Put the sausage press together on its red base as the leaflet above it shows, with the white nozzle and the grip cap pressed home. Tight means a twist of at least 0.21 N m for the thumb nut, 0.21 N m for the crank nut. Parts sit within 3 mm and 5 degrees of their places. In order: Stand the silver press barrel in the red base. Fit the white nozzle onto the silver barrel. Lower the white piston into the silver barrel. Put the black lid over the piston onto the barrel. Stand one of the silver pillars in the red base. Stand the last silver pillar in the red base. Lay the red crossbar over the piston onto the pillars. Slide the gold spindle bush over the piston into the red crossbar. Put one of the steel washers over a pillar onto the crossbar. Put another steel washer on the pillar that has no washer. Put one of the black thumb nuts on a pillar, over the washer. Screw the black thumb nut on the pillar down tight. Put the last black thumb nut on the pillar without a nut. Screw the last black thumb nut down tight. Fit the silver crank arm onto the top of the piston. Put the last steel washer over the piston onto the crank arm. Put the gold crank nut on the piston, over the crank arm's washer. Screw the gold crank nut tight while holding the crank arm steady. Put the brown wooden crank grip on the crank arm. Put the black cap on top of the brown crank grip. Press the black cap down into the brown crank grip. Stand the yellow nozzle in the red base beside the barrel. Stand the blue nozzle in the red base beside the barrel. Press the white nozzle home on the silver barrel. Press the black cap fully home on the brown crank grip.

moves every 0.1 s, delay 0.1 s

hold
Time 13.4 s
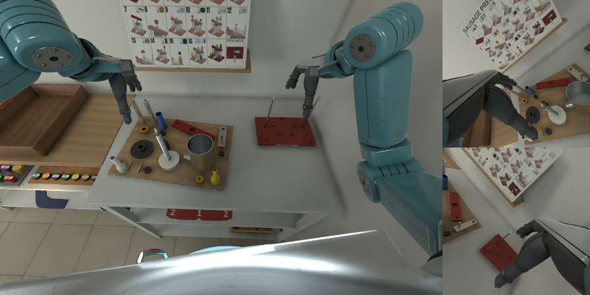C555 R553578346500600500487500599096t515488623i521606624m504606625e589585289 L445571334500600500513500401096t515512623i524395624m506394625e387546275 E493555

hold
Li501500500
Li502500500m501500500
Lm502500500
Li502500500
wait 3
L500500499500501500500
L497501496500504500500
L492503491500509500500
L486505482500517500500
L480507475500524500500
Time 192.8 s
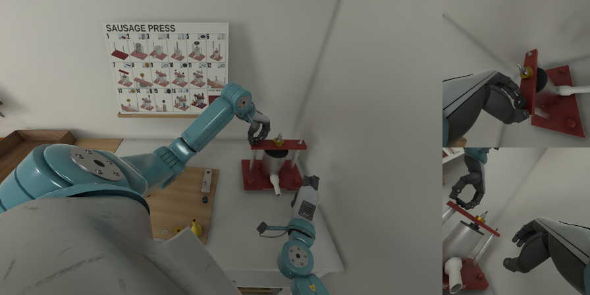C542 R564616330533554578536417542040t515519624i521574625m504574625e558609211 L533606377500600500422500437037t516479625i524427625m507427625e462592327 E547542

L501500500500458501500t500495500i500502501m500503500
L500499500500473501500t500489500i500508501m500509500
L500499500501492500500t500486500i500512500m500512500
L499500501500516500500t500491500i500511500m500509500
L499500501500535501500t500496498i499501499m500499499
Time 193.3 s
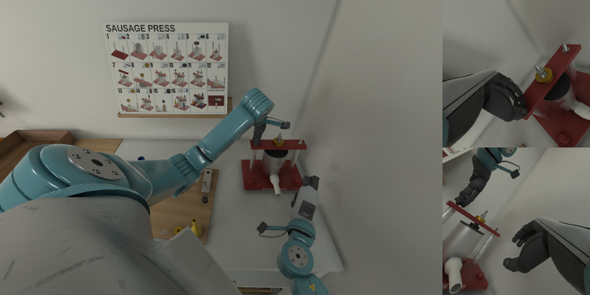C542 R564616330533554578536417542040t515519624i521574625m504574625e558609211 L533606377500600500476500403025t515473625i524433626m507434626e472594324 E547542

L500501501500544500500t500491496i499500498m499501497
L500501501500546500500t500487495i499502498m499503497
L499500501500546499500
L500499502500546499500t499487497i499505499m500505499
L500499502500547499500e502483514
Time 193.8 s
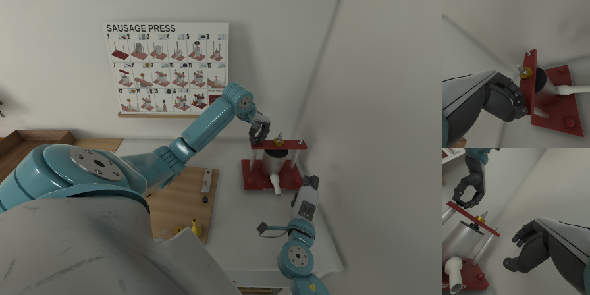C542 R564616330533554578536417542040t515519624i521574625m504574625e558609212 L533606377499600500417499444022t517471624i524435625m506434624e461590329 E547542

L501499502500547499500t498488497
L501499502500546499500
L501499502500543499500t498490498i500503500m500504499
L501499501500528499500t499497500i500501500m500501500
L501499501500509500500t500501500i500499500m500499500
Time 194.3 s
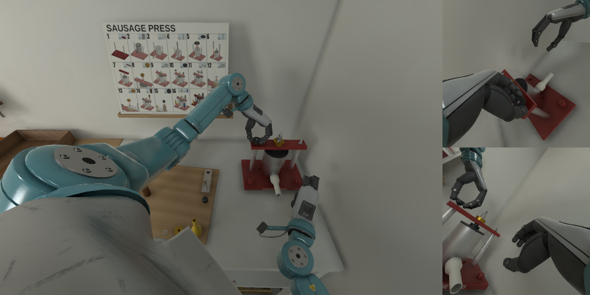C542 R564616330533554578536417542040t515519624i521574625m504574625e558609211 L533606377499600500403499522022t517471624i524435625m506435625e466579336 E547542

L501499501500485500500t500501500m500499500
L501500501500465500500t500502500i500498500m500498500
L500500500500456500500i500497500m500497500
L500499500500455499500t500506500i500494500m500494500e486522485
L500500500500455499500t499506499i500494500
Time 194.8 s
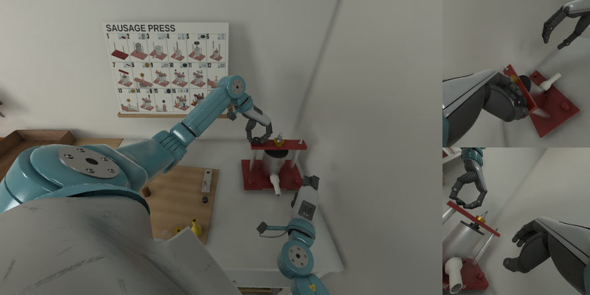C542 R564616330533554578536417542040t515519624i521574625m504574625e558609211 L533606377499600500400499490027t517474625i524432625m506432625e461584333 E547542

L500500500500455500500i500496500
L500500500500454500500t499502500
L500500500500454500500m500499500
L501500500500454500500
L501500500500458500500
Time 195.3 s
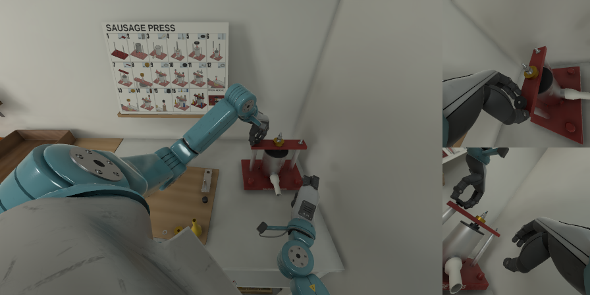C542 R564616330533554578536417542040t515519624i521574625m504574625e558609211 L533606377500600500440500420038t516480625i524427625m506427625e463592327 E547542

L501500500500473500500
L500500500
hold
hold
hold
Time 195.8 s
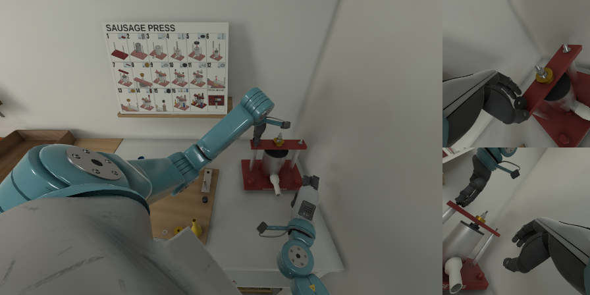C542 R564616330533554578536417542040t515519624i521574625m504574625e558609211 L533606377500600500477500403038t516480625i524427625m506427625e471593325 E547542

hold
L500502500500499500500t499493500i500505500m500505500
L500503500500502500500t499487500i500511500m500511500
L500503500500518500500t500487500i500512500m500512500
L500501500500535500500t500494499i500506500m500505500
L499500501500544500500t500496498i500498499m500498499
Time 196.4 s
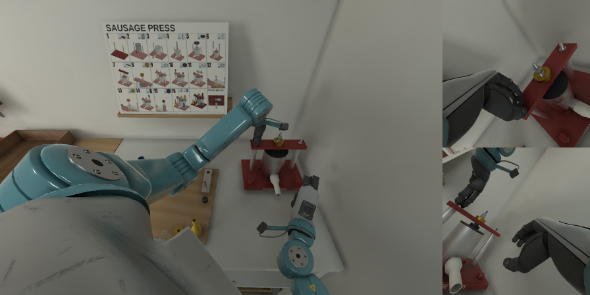C542 R564616330533554578536417542040t515519624i521574625m504574625e558609211 L533607377500600500468500405023t515473625i524435626m506435626e468593325 E547542

L499500501500546500500t500490497i499499499m500500498
L500500501500546500500t500487496i499502499m500503498
L500499502500546499500i499504499
L500499502500546499500t499487496i499506498m500506498
L501499502500546499500e512482513
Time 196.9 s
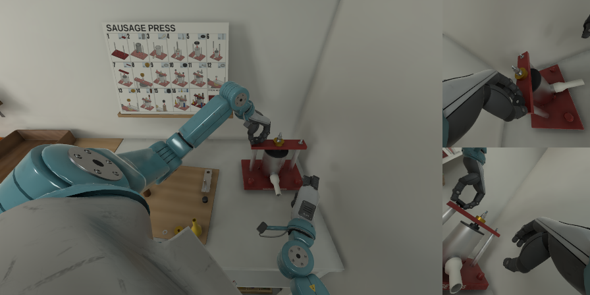C542 R564616330533554578536417542040t515519624i521574625m504574625e558609211 L533607377499600500413499451022t516471624i524434625m506434625e459587331 E547542

L501499502500546499500t498488497
L501499501500543499500t499491498i500504499m500504499
L501498501500528499500t500497499i500501500m500501500
L502498501500509499500t500501500i500499500m500499500
L501499501500484500500i500498500m500498500
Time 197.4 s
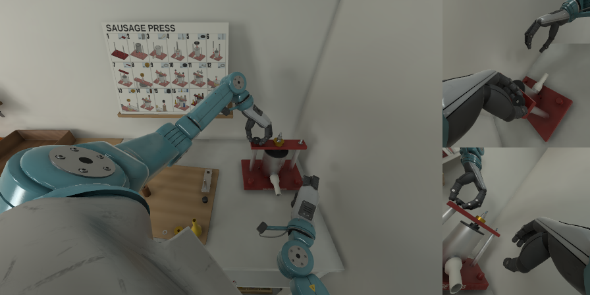C542 R564616330533554578536417542040t515519624i521574625m504574625e558609211 L533607377500600500405500530022t517472624i524434625m506434625e467578337 E547542

L501499500500464500500t499501500i500498500m500497500
L500500500500454500500t499501500i500497500m500497500
L500500500500452500500t500506500i500494500m500495500
L501500500500453500500t499506500e494519485
L501500499500453500500i500497500
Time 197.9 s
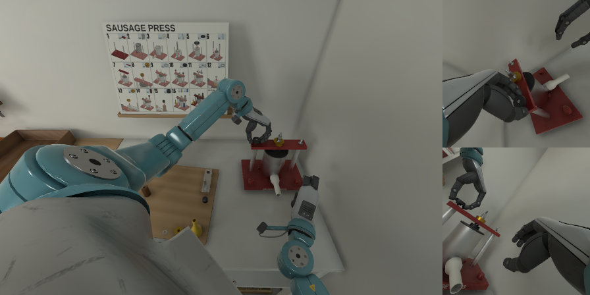C542 R564616330533554578536417542040t515519624i521574625m504574625e558609211 L533607378499600500404499471030t516475624i524430625m506430625e458585332 E547542

L501500499500452500500
L500500500500452500500m500499500
L500500501500453500500
L500500501501456500500t499496500i500501500m500502500
L501500500501471501500t500490500i500507500m500508500
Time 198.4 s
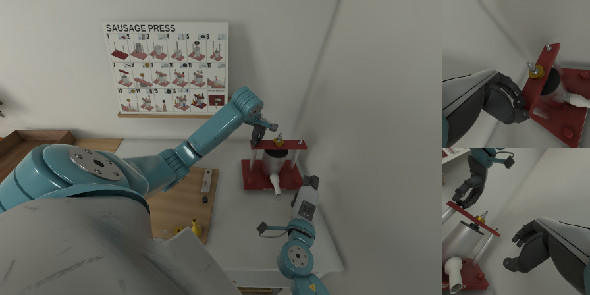C542 R564616330533554578536417542040t515519624i521574625m504574625e558609211 L533607377500600499460499408038t516480624i524427625m506427625e466592326 E547542

L500500500500491501500t500488500i500511500m500511500
L499501500500517500500t500489500i500511500m500512500
L499501501500537500500t500499499i499500500m500499500
L499501501500546500500t500494498m500500499
L500501501500548500500t500488496i499500499m500502498
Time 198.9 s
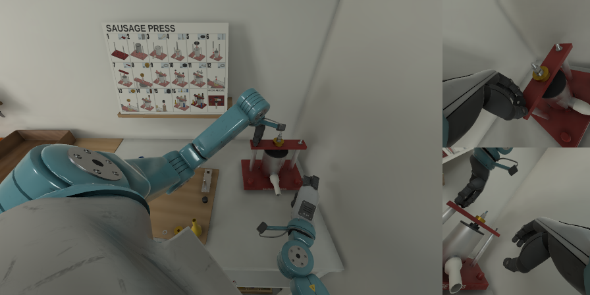C542 R564616330533554578536417542040t515519624i521574625m504574625e558609211 L533606377500600500460500408023t516473626i524436625m507435626e466592326 E547542

L500500501500548500500t499487496i499503499m500504498
L500500501499548500500
L500500502499549499500t498487497i500505499m500506498
L500499502500549499500
L501499502500548499500
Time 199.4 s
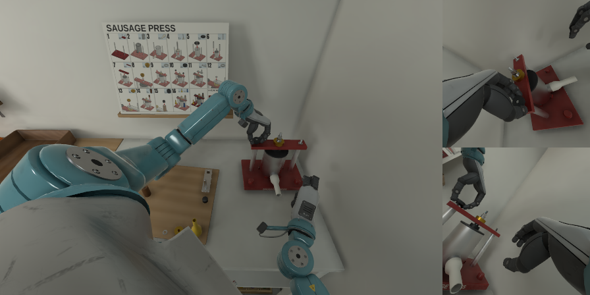C542 R564616330533554578536417542040t515519624i521574625m504574625e558609211 L533607377499600499404499472022t517471624i523434625m507434625e458585332 E547542

L501499501500545499500t499491497i499503499m499505498
L501499501500530499500t500497499i499501500m500502500
L501499501500510499500t500501500i500499500m500499500
L501499501500484499500i500498500m500498500
L500500501500464500500t499501500i500498500m500497500e479521488
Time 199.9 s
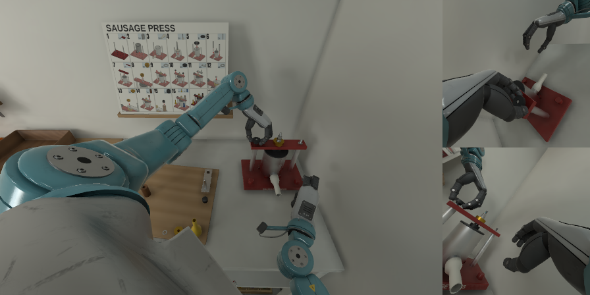C542 R564616330533554578536417542040t515519624i521574625m504574625e558609211 L533607377499600500405499531023t518473624i523434625m507434625e466577338 E547542

L500500500500455500500t499501500i500497500m500497500
L501500500500452499500t500506500i500494500m500495500
L500500500500452499500t499506500i500494500
L500500499500453500500i500497500m500496500
L500500500500453500500t499502500i500499500
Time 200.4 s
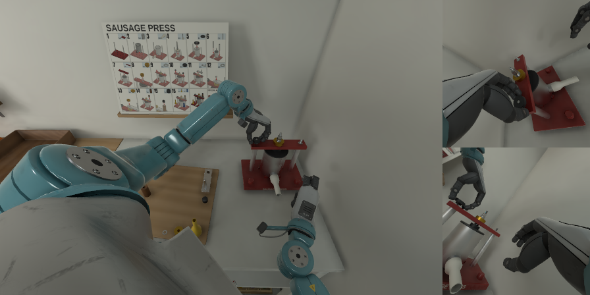C542 R564616330533554578536417542040t515519624i521574625m504574625e558609211 L533607377500600500411500455034t517478625i524428625m507429625e457586331 E547542

L501500500500452500500e523513488
L501500500500452500500
L501500500500455500500
L500500500500472500500
L500500500500490501500
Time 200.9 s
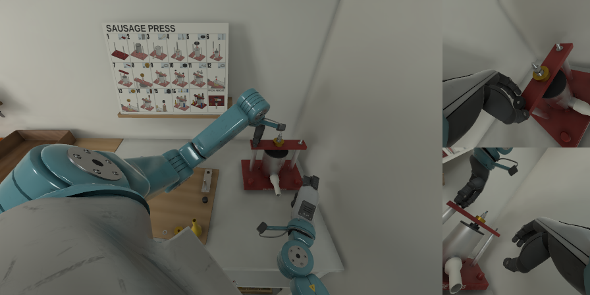C542 R564616330533554578536417542040t515519624i521574625m504574625e558609211 L533607377500600500475500403038t516480625i524427625m507426625e469592326 E547542

L499501500500498501500
hold
hold
Lt499496500i500502500m500502500
L500500500500503500500t499490500i500507500m500508500
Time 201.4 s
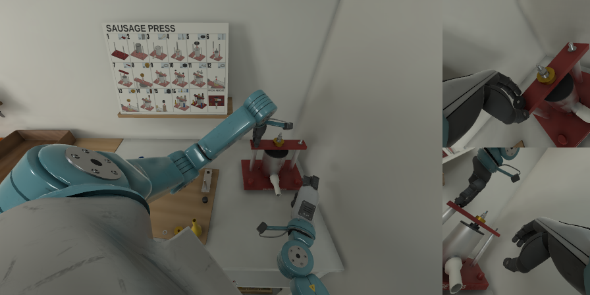C542 R564616330533554578536417542040t515519624i521574625m504574625e558609211 L533607377500600500485500401038t516480625i524427625m507426625e471592325 E547542

L500500501500518500500t500487500i500511500m500512500
L500500501500535500500t500489500i500511500m500512500
L499500501500543500500t500498499i500499500m500499500
L499501501500545500500t500493497i500498499m500499498
L499501501500546500500t500488495i499500498m499502497
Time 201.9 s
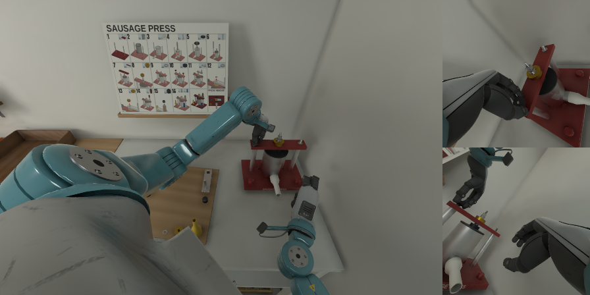C542 R564616330533554578536417542040t515519624i521574625m504574625e558609211 L534607377499600500439500421024t516474625i524435626m507434626e463591328 E547542

L500500501499546499500t499486496i499503499
L500499502499546499500i499504499m500505499
L500499502500546499500
L501499502500546499500i500504499
L501499502500543499500t498491498i500503500m500504499
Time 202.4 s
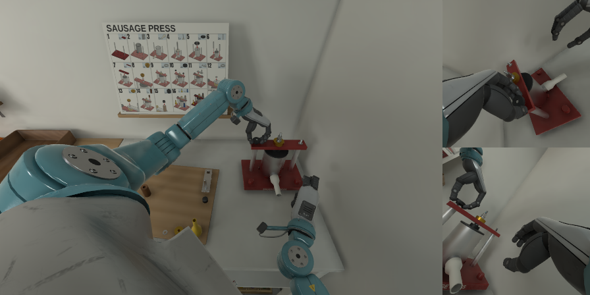C542 R564616330533554578536417542040t515519624i521574625m504574625e558609211 L533607377499600500400499492022t517471624i523434625m507434625e458583334 E547542

L501499501500528499500t499497499i500501500m500501499
L502499501500508499500t500501500i500499500m500499500
L501499501500481500500t500501500i500498500m500498500
L501500501500458501500t500501500i500497500m500497500e479520488
L500500500500448500500t500501500i500497500m500497500
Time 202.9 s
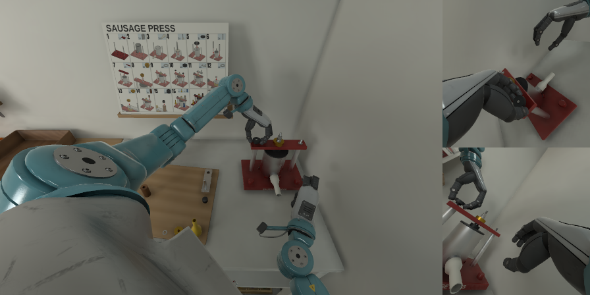C542 R564616330533554578536417542040t515519624i521574625m504574625e558609211 L533607377499600500400499504026t517474624i524433625m507433625e462579336 E547542

L500500499500446500500t500505500i500495500m500495500
L500499499500446500500t499506499e502518486
L501500500500446500500t498505500
L501500501500445500500
L500500500501448500500t499497500i500502500m500502500
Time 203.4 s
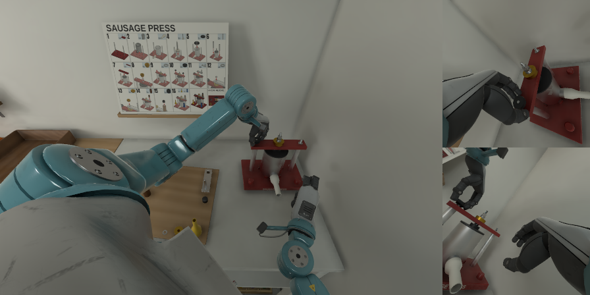C542 R564616330533554578536417542040t515519624i521574625m504574625e558609211 L533607377500600499441499419037t516479624i524427625m507427625e459589329 E547542

L500500500501467500500t500491500i500507500m500508500
L500500500500490501500t500487500i500511500m500511500
L499501500499516501500t500489500i500511500m500511500
L499501501500535500500t500499499i500498500m500499500
L500502501500544500500t500495498i499498500m500499499
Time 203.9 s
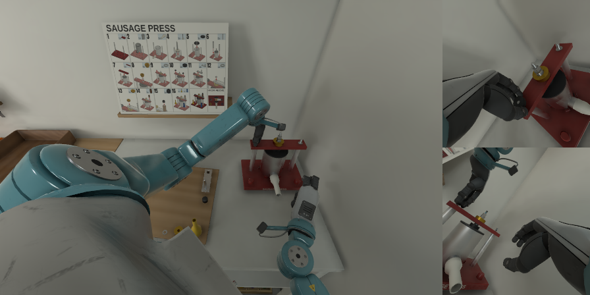C542 R564616330533554578536417542040t515519624i521574625m504574625e558609211 L533606377500600500461500408023t516474625i524436626m507436626e466591327 E547542

L500502500500546500500t500489497i499500499m499501498
L500501500500546500500t500488497i499504499m499504498
L500500501499546500500t499488497i499506498m500506498
L500500501499546499500i499507498
L501499501499546499500t499489497
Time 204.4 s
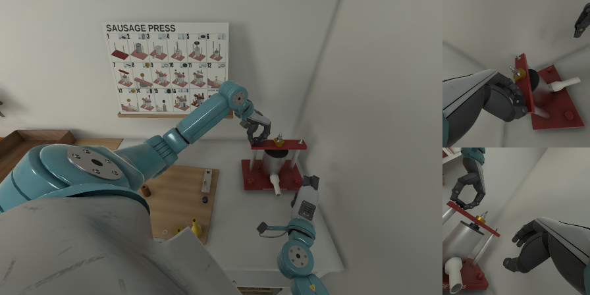C542 R564616330533554578536417542040t515519624i521574625m504574625e558609211 L533607377499600500406499467022t516472624i523434625m506435624e456585332 E547542

L500499500500546499500i500506499
L501499500500543499500t499491498i500504499m500504499
L501499500500528499500t500497500i500502500m500501500
L501499500500508500500t500501500i499499500m500499500
L500500500500484501500t500501500i499498500
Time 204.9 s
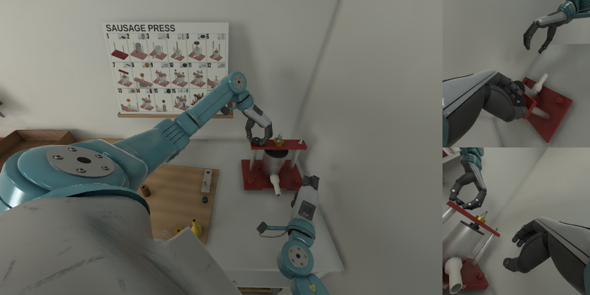C542 R564616330533554578536417542040t515519624i521574625m504574625e558609211 L533607377500600500405500532024t517473625i524434625m507435625e465576338 E547542

L500500500500465501500t500501500i500498500m500498500
L500500500500456500500t500502500i500497500m500497500e476521487
L500500500500455499500t500505500i500495500m500494500
L500500499500455499500t500506499i500496500
L500500500500454500500t499504500
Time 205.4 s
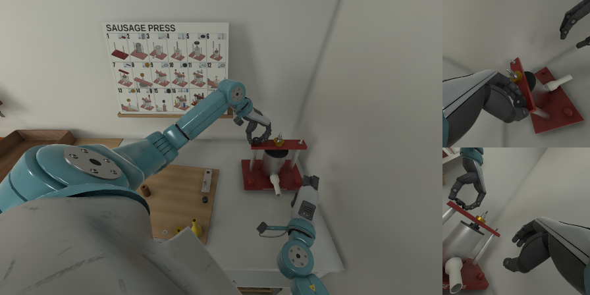C542 R564616330533554578536417542040t515519624i521574625m504574625e558609211 L533607377500600500406500466032t516477625i523429625m507430625e456583334 E547542

L501500500500454500500i500499500m500498501
L501500500500454500500
L500500500500455500500i500499500
L500500500500458500500
L500500500500473500500
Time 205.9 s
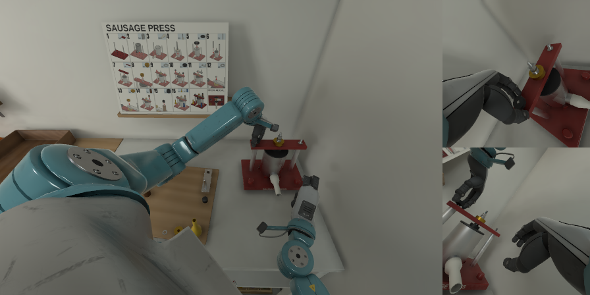C542 R564616330533554578536417542040t515519624i521574625m504574625e558609211 L533607377500600499461500408038t515480625i523427625m507427626e461589329 E547542

L500500500500489501500
hold
hold
Lt500496500i500502500m500504500
L500501500500503500500t500491500i500508500m500509500
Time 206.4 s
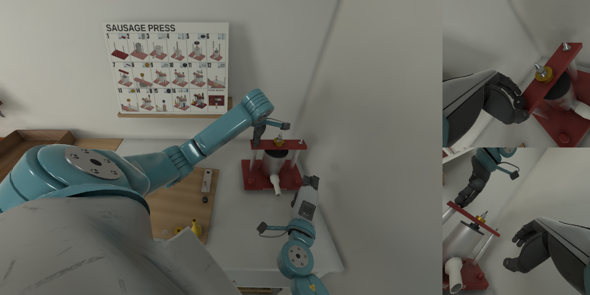C542 R564616330533554578536417542040t515519624i521574625m504574625e558609211 L533607377500600500478499403038t515480625i523427625m507427626e467590328 E547542

L500501500500522500500t500487500i500512500m500513500
L500501500500543500500t500488500i500512500m500511500
L499500500500554500500t500499499i501500500m500501499
L499500500500556500500t499494497i500499499m500503497
L499501500499556499500t499489496i499502498m499505496e491484511
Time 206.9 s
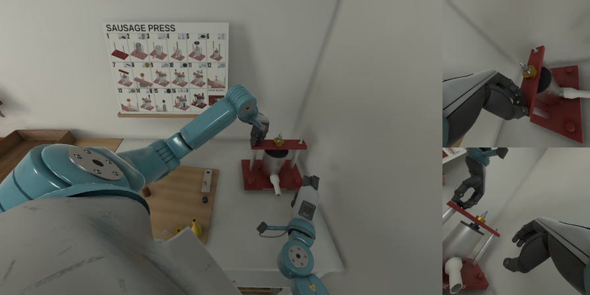C542 R564616330533554578536417542040t515519624i521574625m504574625e558609211 L534607377499600500432499426023t516473626i524435626m507435627e458587331 E547542

L500499501499556499500t499487496i499505498m499507497
L500499501500556499500
L500498501500552499500t499491498i499504499m500506498
L501498500500534499500t499497500i500501500m500502500
L501498500500511499500t500501500i500499500m500499500
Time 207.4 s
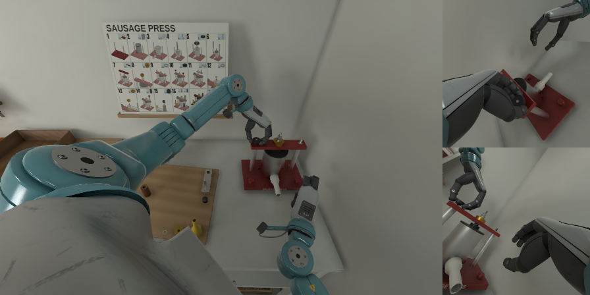C542 R564616330533554578536417542040t515519624i521574625m504574625e558609211 L533608377499600500401499517022t517471624i524435625m506435625e461578337 E547542

L500499500500481500500t499501500i500498500m500498500
L500500500500458501500t499501500i500497500m500497500
L500500500500447500500t500502500i500497500m500497500e475521487
L500500500500446500500t500506500i500495500m500494500
L500500500500446500500t500506499
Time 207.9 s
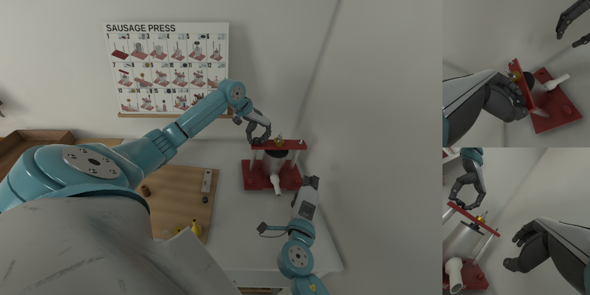C542 R564616330533554578536417542040t515519624i521574625m504574625e558609211 L533607377499600500405499469029t516475625i524431625m506431626e456581335 E547542

L501500499500445500500t499504500
L501500499500445499500e525516488
L500499501501449500500t499497500i500502500m501503500
L500500500501467500500t499491500i500508500m501509500
L500500500500490501500t499487500i500511500m500512500
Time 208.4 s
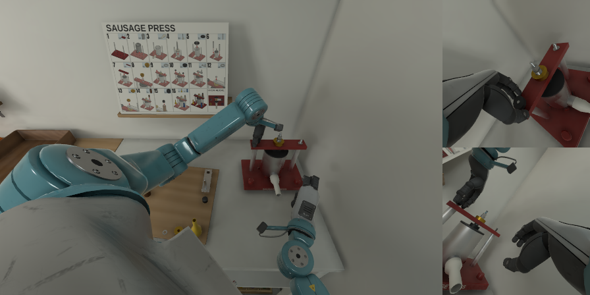C542 R564616330533554578536417542040t515519624i521574625m504574625e558609211 L533607377500600500469500405035t516478624i524428625m506429626e463589329 E547542

L500501500499519501500t500489500i500512500m500511500
L500501501500543500500t500502500i500505500m500501499
L499501500500554500500t500496498i499500499m500503498
L499502500499556500500t500490497i499501499m500505498
L499501500499556500500t500485496i499504498m500507497
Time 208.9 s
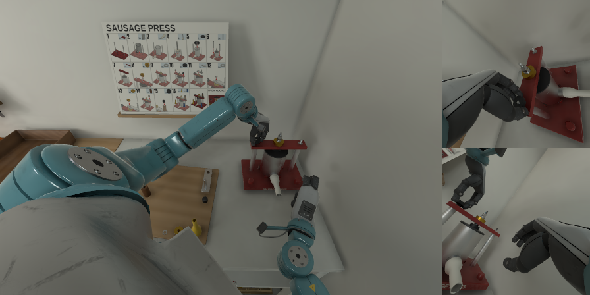C542 R564616330533554578536417542040t515519624i521574625m504574625e558609211 L534607377499600500423499436023t516474625i524436625m507435626e457587331 E547542

L499500501500556499500t500485496i499506498m500508497
L500500501500556499500t499486496
L500500501499553499500t499490498i499505499m499506498
L500499501499535499500t499497500i500501500m500502500
L500499501500511499500t500501500i500499500m500499500
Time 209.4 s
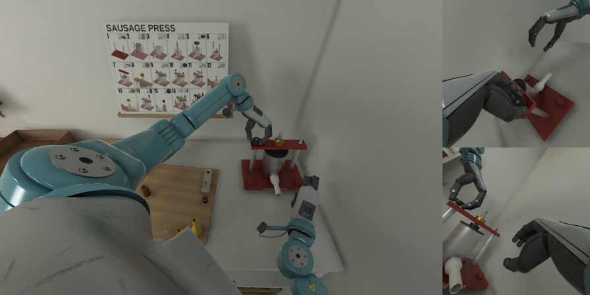C542 R564616330533554578536417542040t515519624i521574625m504574625e558609211 L533607377500600500404500527022t517472624i524436625m506436626e461576338 E547542

L500500501500485500500t500501500i500499500m500498500
L500500501500466501500t499502500i500498500m500498500
L500500500500457500500t499502500i500498500m500498500e475518489
L500500500500455500500t499505500i500494500m500493500
L500500499500455500500i499493500
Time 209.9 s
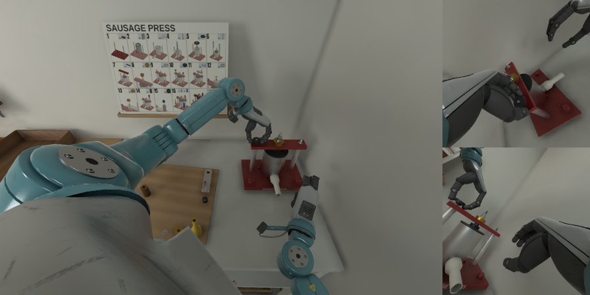C542 R564616330533554578536417542040t515519624i521574625m504574625e558609211 L533607377499600500401499483028t517475625i524433625m507433626e456579336 E547542

L500500499500456500500
L501501500500456500500t499502500i500498500
L501501500500458500500
L500499500500473499500m500500499
hold
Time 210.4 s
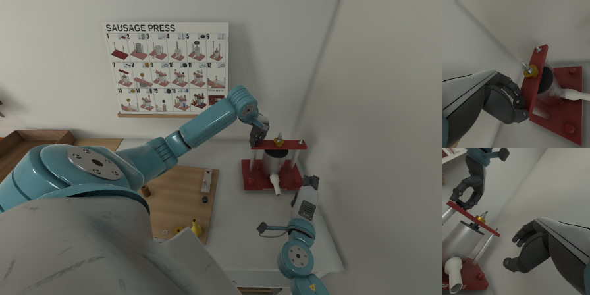C542 R564616330533554578536417542040t515519624i521574625m504574625e558609211 L533607377500600500441500419038t516479625i524427625m507426626e456586332 E547542

hold
hold
Lt500496500i500503500m500502500
L501500500500499500500t500491500i500509500m500508500
Lt500487500i500512500m500511500
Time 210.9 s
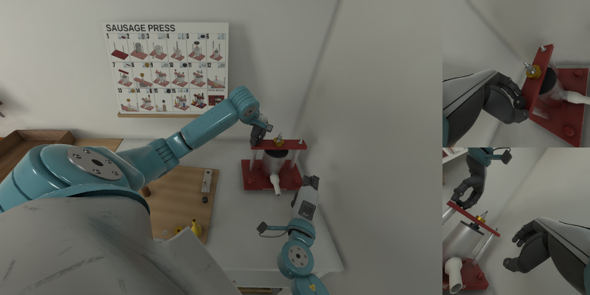C542 R564616330533554578536417542040t515519624i521574625m504574625e558609211 L533607377500600500444500417035t515478625i524428625m507427625e457586331 E547542

L500500500500501500500t500488500i500512500m500512500
L500500501500510500500t500500499i500503500m500505500
L500501501500520500500t500492497i499504498m500502498
L499501500500525500500t501480493i498508496m499505496
L499500500500525500500t502470489i497513495m499510495
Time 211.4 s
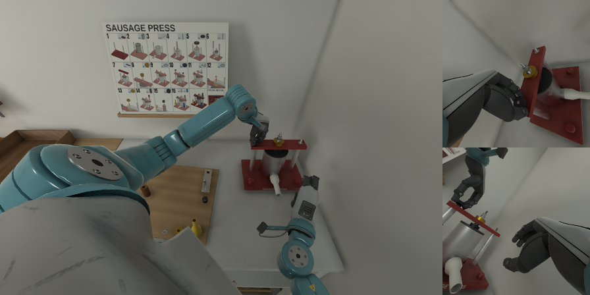C542 R564616330533554578536417542040t515519624i521574625m504574625e558609211 L533607377500600500430500429023t516474625i524436626m507436625e455585332 E547542

L500500500500525500500t502470489i497515495m499511495
L500499501500525500500
L500499501500525500500
L500499501500525500500i498516495
L500499501500525500500
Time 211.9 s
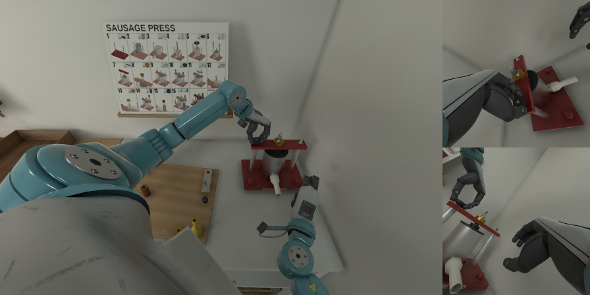C542 R564616330533554578536417542040t515519624i521574625m504574625e558609211 L533607377500600500405500468020t516471624i524435625m506436624e453581335 E547542

L500499501500525500500
L501500500500526500500
L501500500500526500500
L500499500500525500500
L500499500500524500500
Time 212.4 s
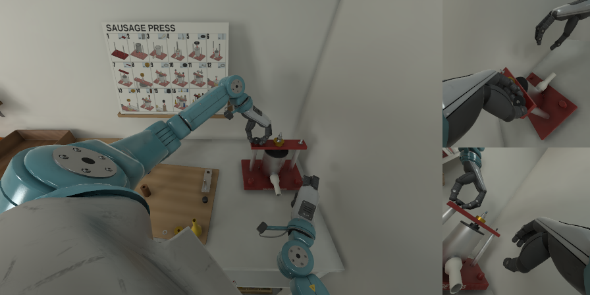C542 R564616330533554578536417542040t515519624i521574625m504574625e558609211 L533607377500600499401500514020t516471624i525436626m506436624e459577338 E547542

L501499500500515500500
Lt501475491i497514495m500510496
L501499500501501500500t501477492i497513495m500508497
Lt501479493i497512496m500507497
L500499500500500500500
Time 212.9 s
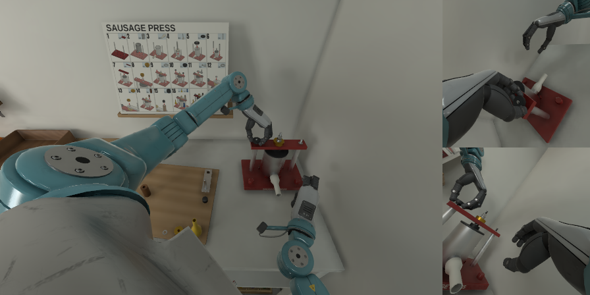C542 R564616330533554578536417542040t515519624i521574625m504574625e558609211 L533607377500600500405500532020t516471624i525436625m506436624e464574339 E547542

Lt500483495i498510497m500506498
Lt500494498i500504499m500502499
Lt500501500i501500500m500499500
Lt500501500i500499500m500499500
Lt500501500i500498500m500498500
L500500500t500502500i500498500m500498500
Lt500506500i500494500m500494500
Lt500507500i499494500m500493500
Lt500505500
